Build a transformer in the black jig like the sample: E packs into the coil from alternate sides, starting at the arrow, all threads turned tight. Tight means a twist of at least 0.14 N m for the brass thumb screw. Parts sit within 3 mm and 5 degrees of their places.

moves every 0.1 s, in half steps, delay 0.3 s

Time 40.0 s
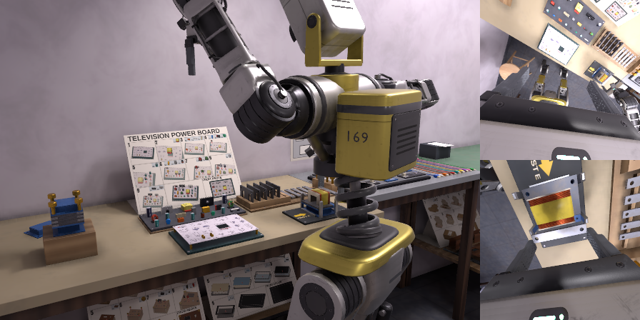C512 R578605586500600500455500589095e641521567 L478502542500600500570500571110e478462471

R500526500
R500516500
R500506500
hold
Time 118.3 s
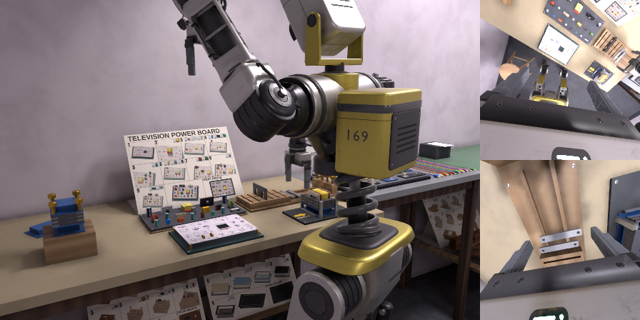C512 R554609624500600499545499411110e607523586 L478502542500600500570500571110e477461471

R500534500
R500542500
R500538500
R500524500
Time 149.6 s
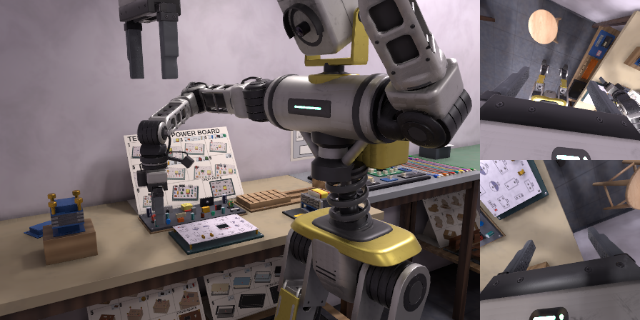C512 R445591494500600500529500404100e467520563 L467502401500600500442500582110e536462388

L502500501 B506500536
L500500503 B502500516
R500500503 L498500506
hold
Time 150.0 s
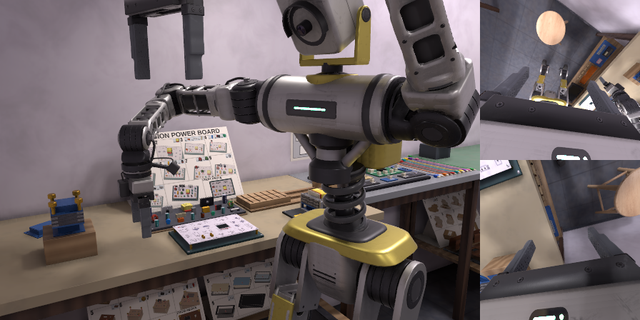C512 R439591475500600500543500410100e451520546 L475502385500600500431500572110e545462383

hold
hold
R500474500
R497444503
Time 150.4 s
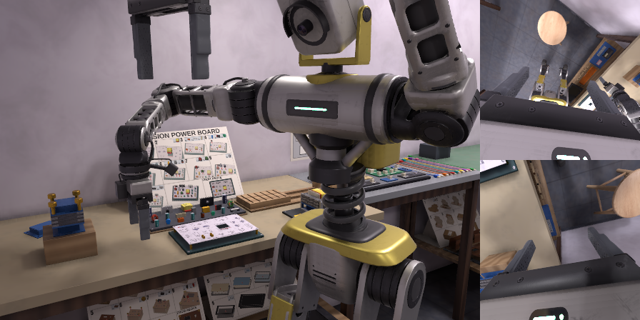C512 R439591473500600500544500410100e448520543 L476502384500600500430500571110e547462383

R485418516499502504500
R468408530497504507500
R440428555494508513500
R418458576492512519500
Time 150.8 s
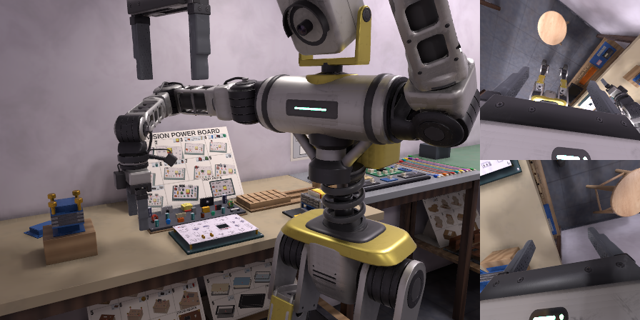C512 R437581474499600499544500410100e451519545 L476502384500600500430500571110e547462383

R408480588491514524500e566496548
R404490590491512524510e560498538
R406496588493512525500e552502531
R404498590493514525500
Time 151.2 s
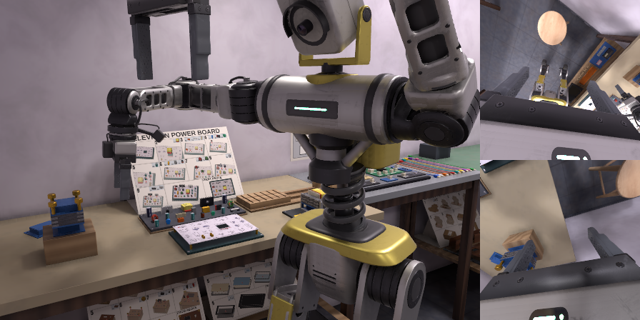C512 R424570486488599495538500408100e459517553 L476502384500600500430500571110e547462383

R406498591493514525500
R406496591496514525500
R406496591497512526500e511508506
R404496590496512525500
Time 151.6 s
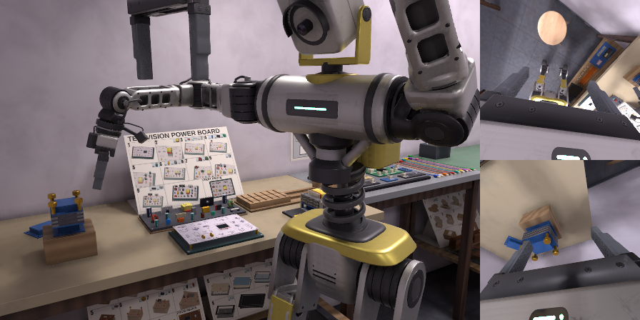C512 R403569504471595490529499404110e470517560 L476502384500600500430500571110e547461383

R404496590494514526500
R404496590496514527500
R406496591497514526500e478508492
R406496591497512526500e470510486
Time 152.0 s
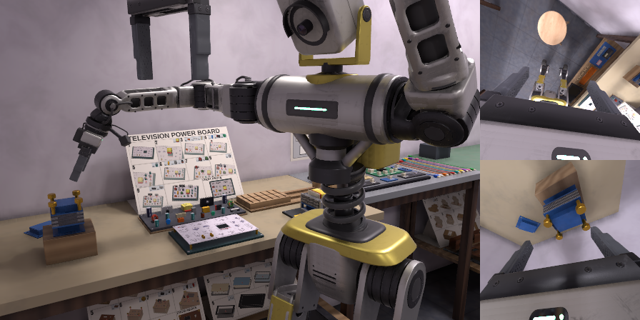C512 R383568523454588490520500402110e473518562 L476502384500600500430500571110e547462383

R406496588500512526500e462512480 Le499500502
R409494584500514526500
R426494566499510520500 L500500500
R448496548500508516500
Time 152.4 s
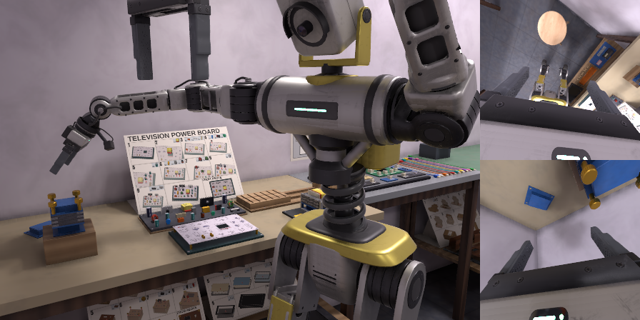C512 R360567545436576494510500400110e467520558 L476502384500600500430500571110e547462383

R471496523
R489498507
hold
hold
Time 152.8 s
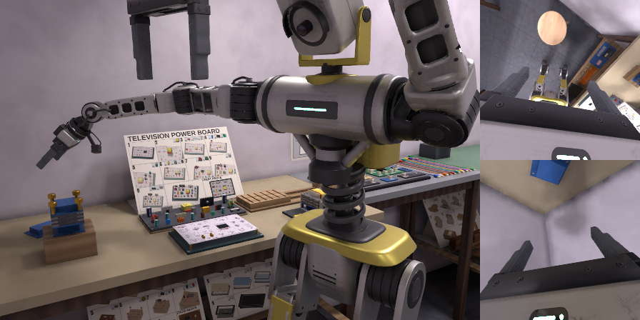C512 R349566556427569497504500400110e460520554 L476502384500600500430500571110e547462383

hold
hold
R500502497
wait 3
R500504500 L500502500
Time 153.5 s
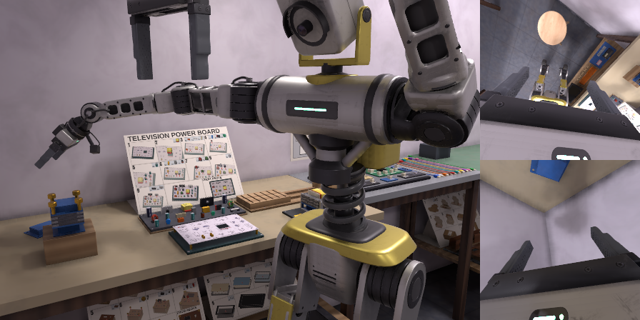C512 R348566556427568497504500400110e460520554 L476502384500600500430500571110e547462383

R500512500e500514500 L500512500e501512498
R500526500e502528501 L500526500e501526498
R500538500e502540501 L500538500e500538500
R500548500e500544500 L500548500e501542498
R500554500e498544499 L500554500e501544496
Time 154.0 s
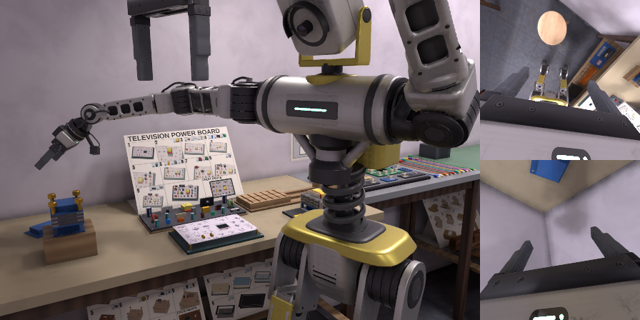C512 R348568556427568497504500400110e460521554 L476503384500600500430500571110e547462383

R500548500e498542499 L500550500e501544496
R500542500e500540500 L500542500e500542500
R500540500e500542500 L500540500e500542500
R500542500e500542500 L500542500e500542500
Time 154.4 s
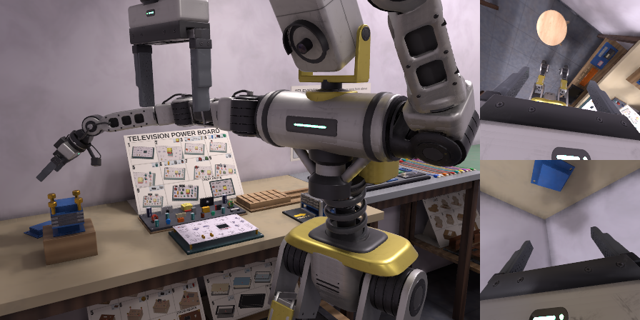C512 R348578556427568497504500400110e460530554 L476513384500600500430500571110e547471382

R500542500e500542500 L500542500e500542500
R500540500e500542500 L500540500e500542500
R500538500e500542500 L500538500e499540502
R500538500e500540500 L500538500e499540502
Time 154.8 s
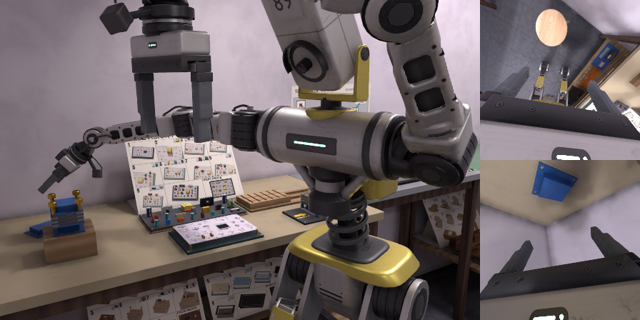C512 R348588556427568498504500400110e460541554 L476524384500600500430500571110e547482382

R500540500e500540500 L500540500e500540500
R500540500e500540500 L500540500e500540500
R498538499e500540500 L500538500e500540500
R500530500e502540501 L500532500e499540504
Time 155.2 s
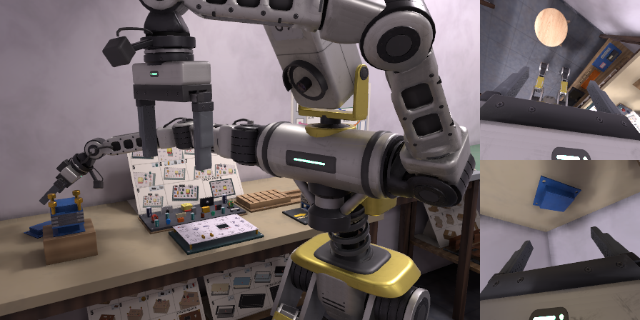C512 R348595556427568497504500400110e460547554 L476531384500600500430500571110e547489382

R500518500e502532501 L500520500e498532506
hold
hold
hold
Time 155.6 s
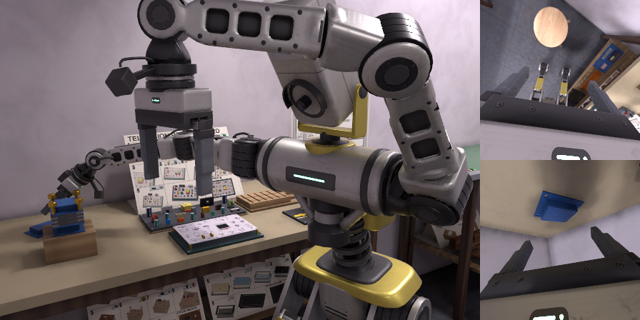C512 R348603555427568497504500400110e460556554 L476539384500600500430500571110e547497383

L500502500
hold
R496508499
R486520499
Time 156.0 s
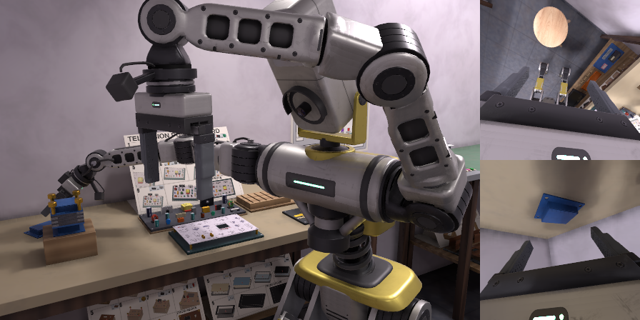C512 R348604556427568497504500400110e460558554 L476540384500600500430500571110e547499383

R475532496500498500500
R469540493
R469542493
R477542497
R484540500
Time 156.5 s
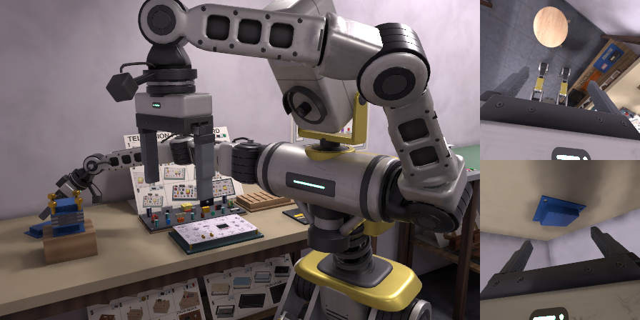C512 R346608555427568497504500400110e457558551 L476540384500600500430500571110e547499383

R493534502
R499526502
R500514500499500502500
hold
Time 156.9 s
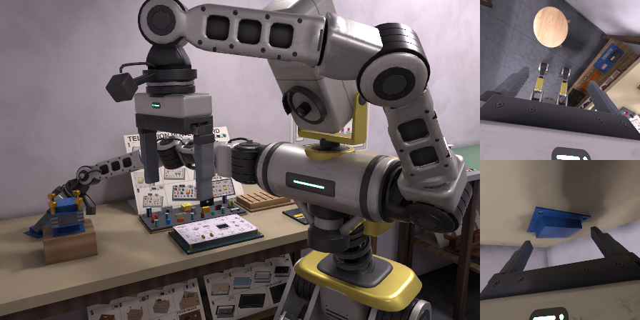C512 R341616554427568497505500400110e449558543 L476540384500600500430500571110e547499383

hold
R500500500500500500468
hold
hold
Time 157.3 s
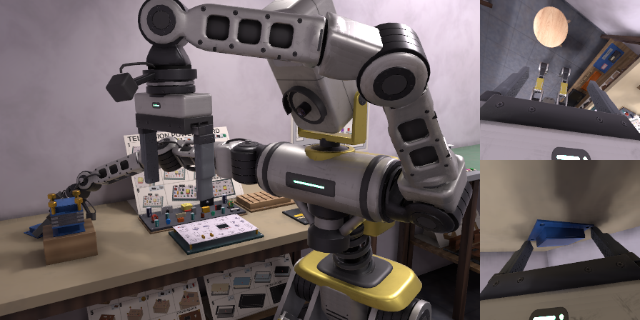C512 R340620554427568496505500400110e447559541 L476540384500600500430500571110e547499383

hold
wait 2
R500498500 L500498500
R500490500e498488499 L500490500e500490500
R500476500e497476497 L500478500e500476500
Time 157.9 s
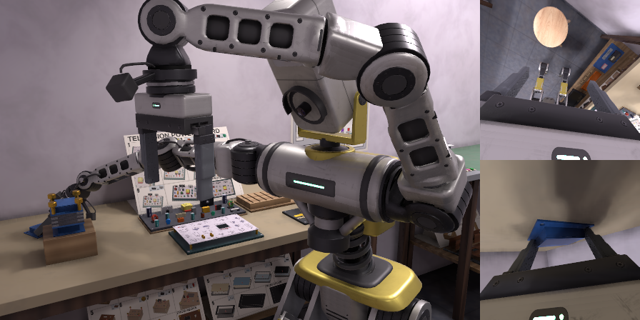C512 R340620554427568496505500400088e447559541 L476540384500600500430500571110e547499383

R500462500e498464499 L500464500e500462500
R502454501e503458503 L500454500e500458500
R502444501e505454507 L500444500e497456503
R500448500e503454505 L502450501e499456502
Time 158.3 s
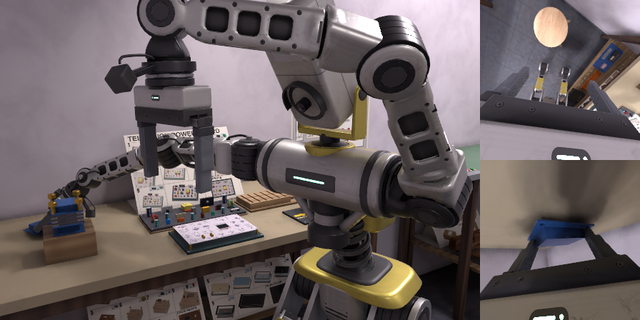C512 R340616554427568496505500400088e447557541 L476537384500600500430500571110e547497383

R501454498e500456500 L502456501e500456500
R500456497e500456500 L500456500e500456500
R500454500e500456500 L501456498e500456500
R502458501e500458500 L500458500e500458500
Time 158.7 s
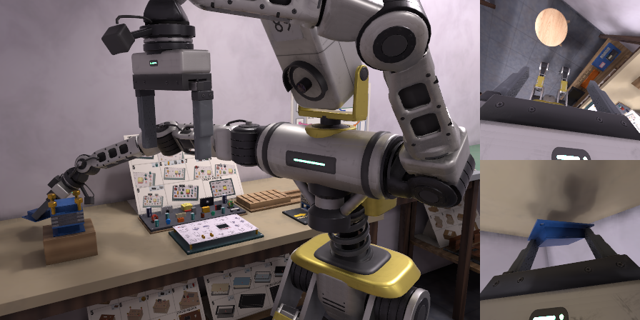C512 R340606554427568497505500400088e448547542 L476526384500600500430500571110e547488384

R500458500e500458500 L500460500e500458500
R501460498e500458500 L500460500e500458500
R500458497e500458500 L500460500e501458498
R500458500e500458500 L500458500e501458498
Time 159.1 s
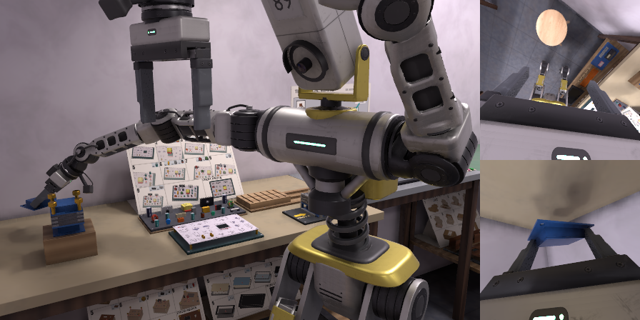C512 R340595554427568497505500400088e448536542 L476515384500600500430500571110e547476384

R502458501e498458499 L500458500e500458500
R500460500e498458499 L501462498e501458498
R500468500e495462493 L501472498e503458497
R500482500e495476493 L500484500e503472497
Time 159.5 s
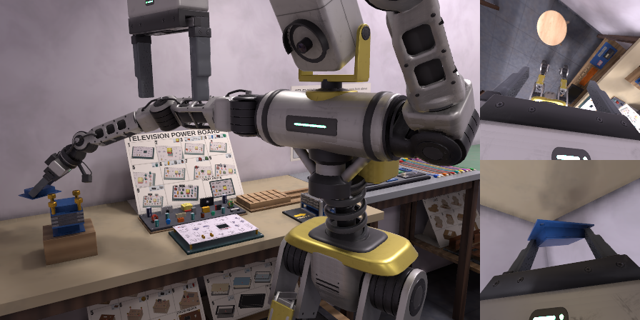C512 R340588554427568497505500400088e448529542 L476508384500600500430500571110e547469383

hold
hold
hold
R500498500
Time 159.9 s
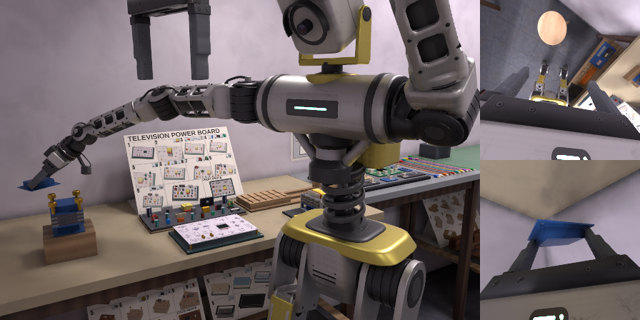C512 R340582554427568496505500400088e447521541 L476503384500600500430500571110e547461383

hold
R500484500
R500460500
R516438490498492499500
R539424470498476499500
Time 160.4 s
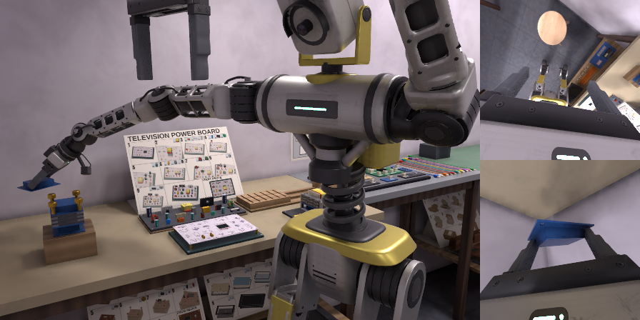C512 R340582554427568496505500400088e447521541 L476503384500600500430500571110e547462383

R568430454502462501500
R591456438502448501500
R606480423500440500500
R612494418500436500500
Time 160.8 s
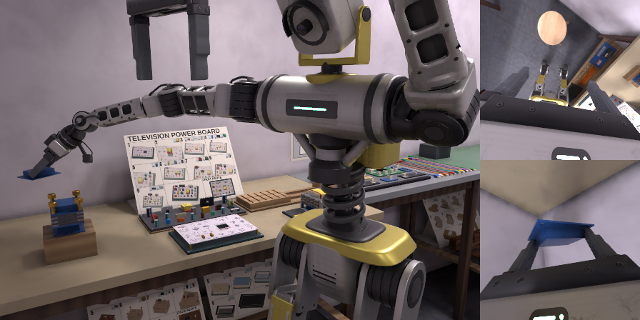C512 R344571551428569491512499401088e454521549 L476503384500600500430500571110e547462383

R614500420500436500500
R615500421498436499500
R615500421498436499500
R617500422498436499500e545522511
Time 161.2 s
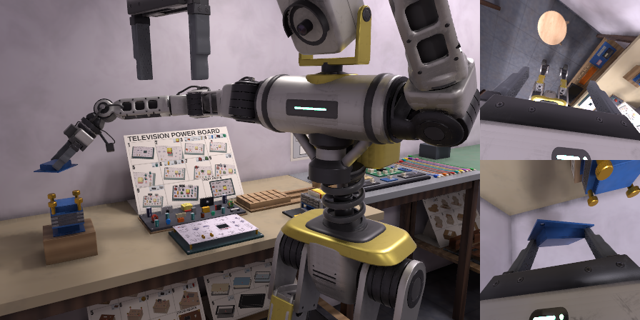C512 R368565536438568461554501416088e476525562 L476503384500600500430500571110e547462383

R618502423498436499500e538522507
R618502423500434500500e533512506
R620500425500434500500e529506505
R621500426498436499500e523508503
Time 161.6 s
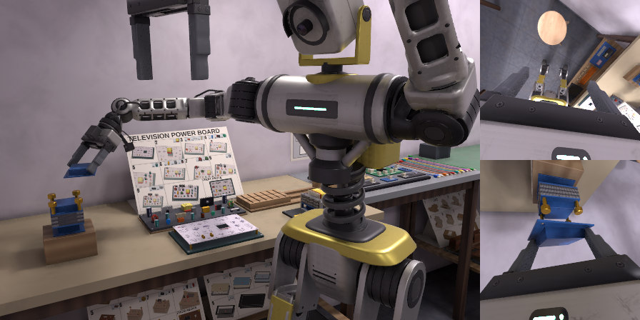C512 R389565523458569440582501443088e484528565 L476502384500600500430500571110e547461383

R614502432498440499500e514506501
R600508442498446499500e506506499
R575518458498460499500e503502500
R543532475498476499500e500502500
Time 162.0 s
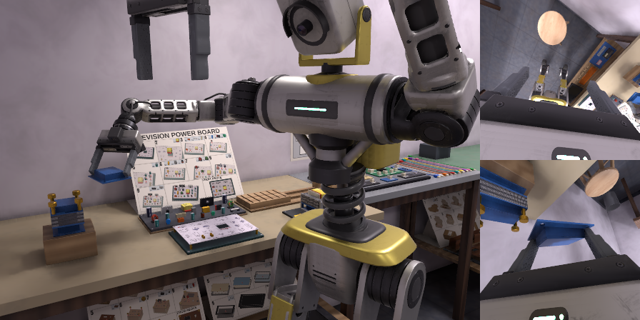C512 R418565506492569428600501491088e491531566 L476502384500600500430500571110e547462383

R519532489
R505518497
hold
hold
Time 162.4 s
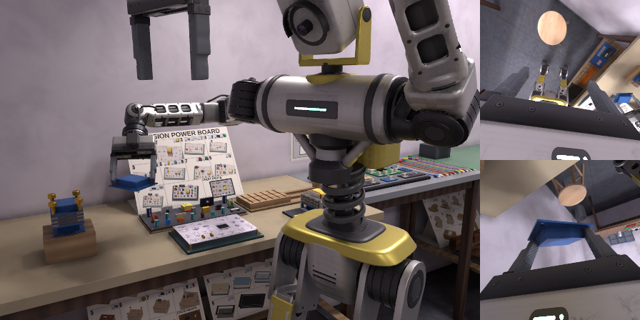C512 R430569499510569428599501514088e492531566 L476503384500600500430500571110e547462383

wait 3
R500498500
hold
hold
R500498500
hold
B500500499
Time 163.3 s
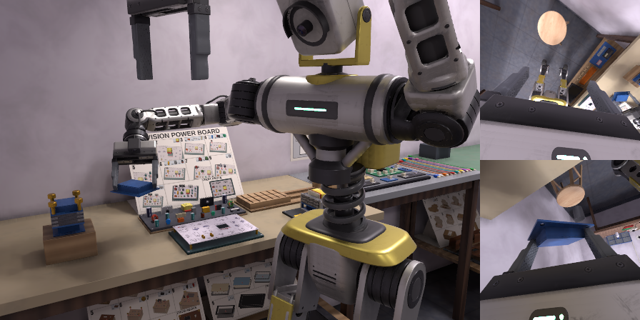C512 R431571499511568428599501515088e492532566 L476502384500600500430500571110e547462383

B499500494
B496500483
B493500471
R502500504 B491500459
R502500504 B489501448
L499500502 B488501439
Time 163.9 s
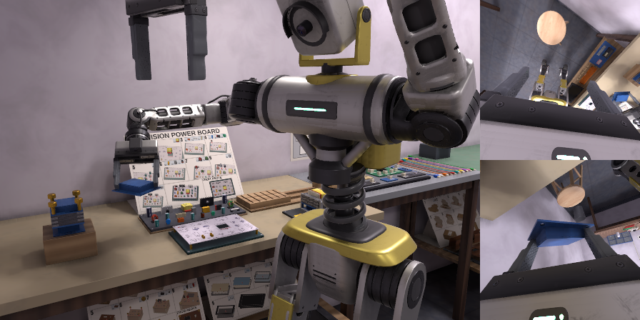C512 R432571502509569428599501513088e494531568 L475503386500600500431500573110e546462384

R502498501 B486501432
R500498503 B485501426
B484501422
B483501421
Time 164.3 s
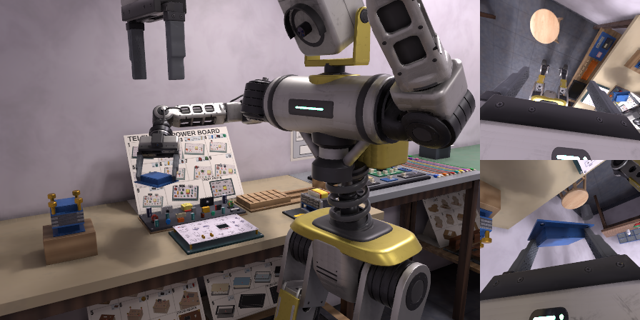C512 R443572522499569427600501499088e514532578 L468503401500600500443500582110e537462388

L500500500 B483501422
B484501424
B486501429
B487501435
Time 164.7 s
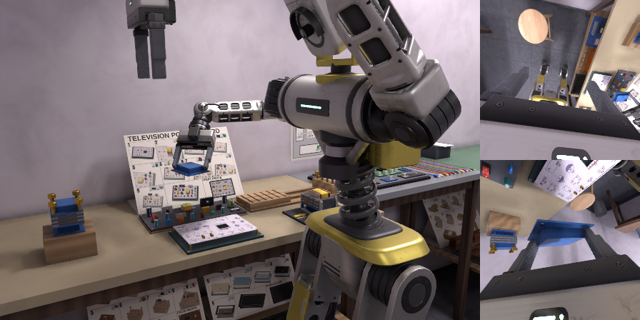C512 R464571550482568429597501476088e546532588 L461503426500600500462500593110e526462398

B488501443
B490501453
L500500497 B493500464
R497500497 B495500476
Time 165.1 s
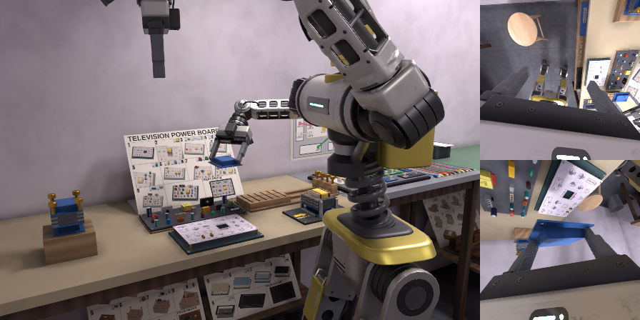C512 R489571571468568435590501456088e578532591 L460503451500600500483500599110e518462409

R497500497 B497500488
L500500497 B495500498
B487500504
B475500507
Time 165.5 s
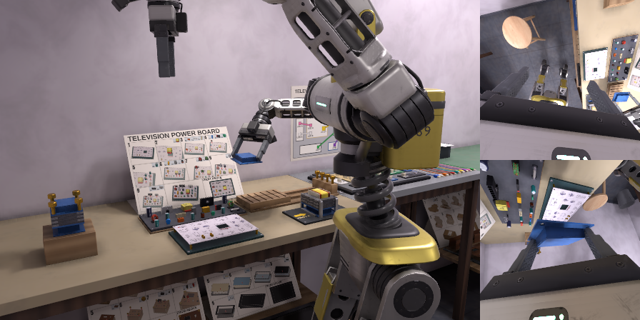C512 R505571580460568439584501446088e595532589 L462503464500600500495500600110e514462416

R503498500 B462500509
B452499511
B444499513
B438499515
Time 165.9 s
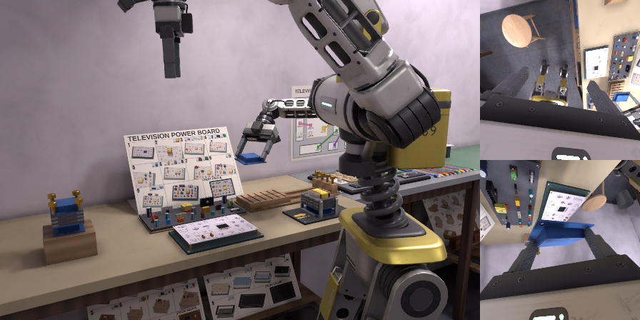C512 R509572579461569439585500447088e599531590 L467503463500600500494500600110e520462415

B434499516
L503498500 B433499516
B434499516
B438499515
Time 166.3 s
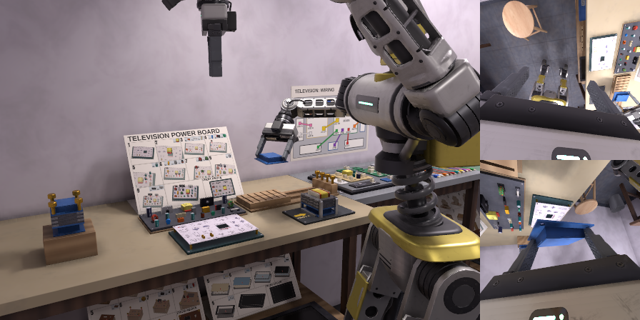C512 R527571578463569437587500450088e617531593 L490503461500600500490500599110e545462415

B445499514
B453500512
B462500509
B473500506
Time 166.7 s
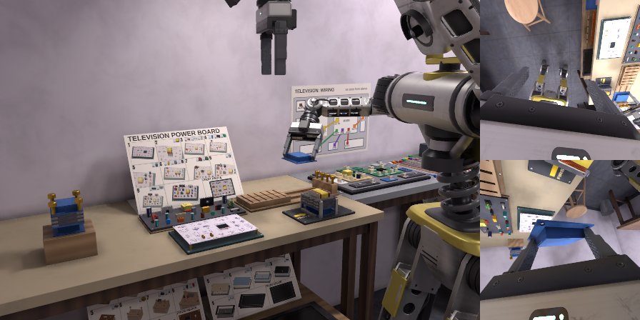C512 R553571579466568435589501454088e644531598 L523502459500600500485500599110e582462417

B486500503
hold
hold
hold
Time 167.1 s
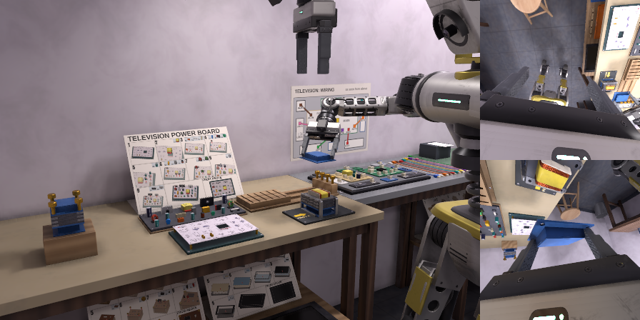C512 R565571579468568435590501456088e653531600 L537502459500600500482500598110e594462418

hold
hold
hold
hold
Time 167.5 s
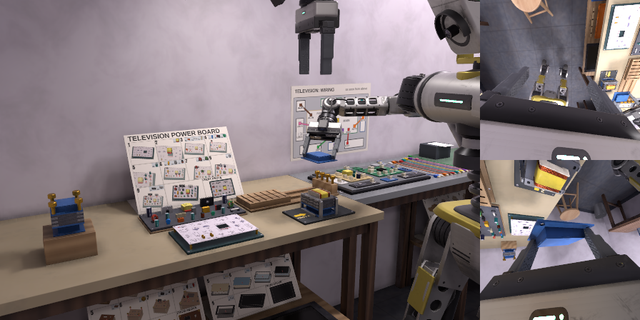C512 R565571579468569435590501457088e653531600 L537503458500600500482500598110e595462418

R502526501
R503558500
R503588500
R503600500500502500500e490522500
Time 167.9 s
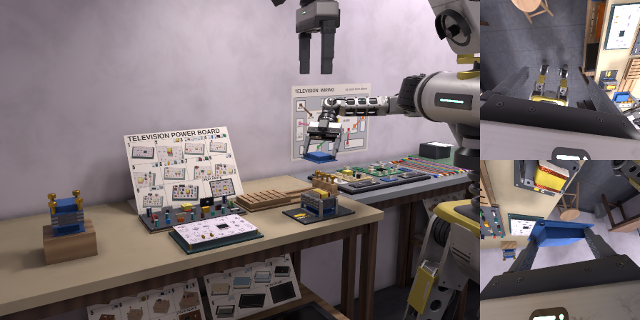C512 R565573579468569435590501457088e653532600 L538502458500600500482500598110e595462418

R502590501e491526498
R502566501
R502534501
hold
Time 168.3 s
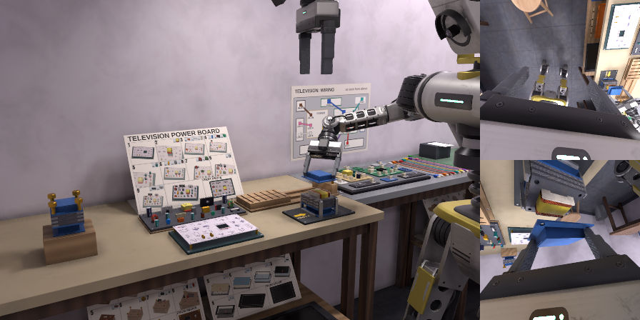C512 R566591579468568434590500456088e652534600 L538502459500600500482500598110e595462418

hold
hold
hold
hold
R498498499
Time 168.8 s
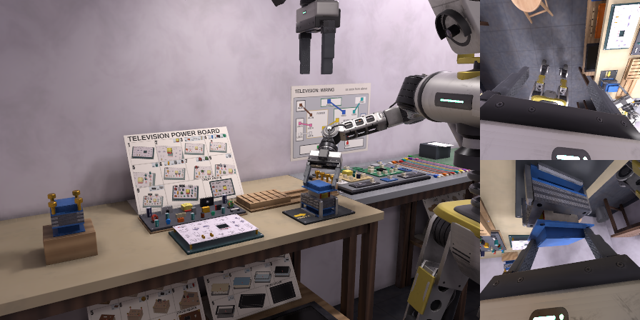C512 R566597579467568435590501456088e651537600 L538502459500600500482500598110e595462418

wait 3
R500502500
R502506501500498500500
R502510501
R502512501
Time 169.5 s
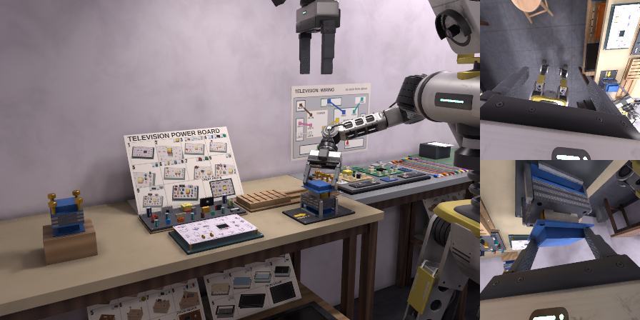C512 R566597579468568435590501456088e651537600 L538502459500600500482500598110e595462418

R502512501502500501500
R502510501
R501510498
R500512500
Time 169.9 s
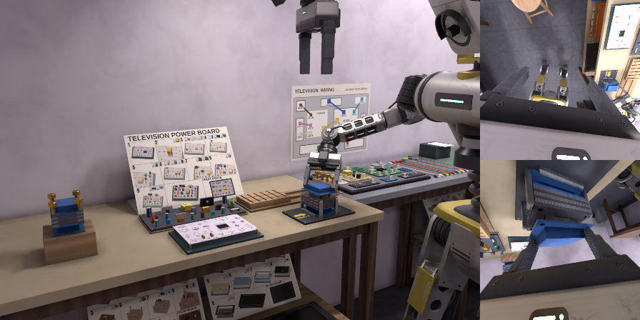C512 R566599579468569435590501457088e650537600 L538502459500600500482500598110e595462418

R500512500
R500510500
R500510500
hold
